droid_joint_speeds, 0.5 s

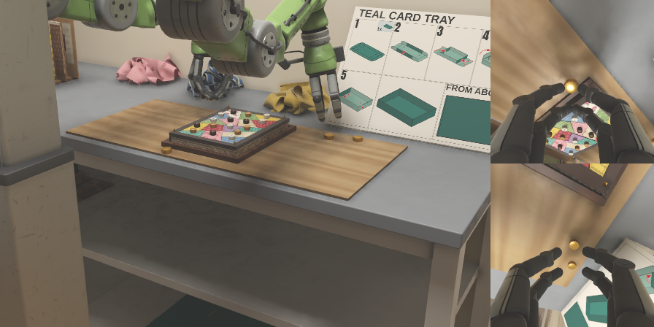R joints -7 27 21 59 121 129 111, 630 -181 73, 9 -21 -97, 90 44 -1, 30, tips 18 -23 147, 18 23 146, -18 23 146, -18 -23 147. L joints -5 28 35 36 138 132 -87, 606 120 71, -11 -10 -99, 71 -71 -1, 19, tips 18 15 147, 18 -19 147, -18 -7 146, -18 7 146. Torso joints 734. Base. Camera -604 -762 476, 78 51 -37, 55 -84 0

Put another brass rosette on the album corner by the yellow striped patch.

[0.29, 0.39, -0.26, -0.32, 0.26, -0.24, 0.22, 0.76, 0.000, 0.000, 0.000, 0.000, 0.000, 0.000, 0.000, 0.000, 0.000, 0.000, 0.000, 0.000, -0.15, 0.07, -0.08, 0.01, 0.05, -0.06, 0.18, 0.97, 0.000, 0.000, 0.000, 0.000, 0.000, 0.000, 0.000, 0.000, 0.000, 0.000, 0.000, 0.000, 0.000, 0.000, 0.000, 0.000]
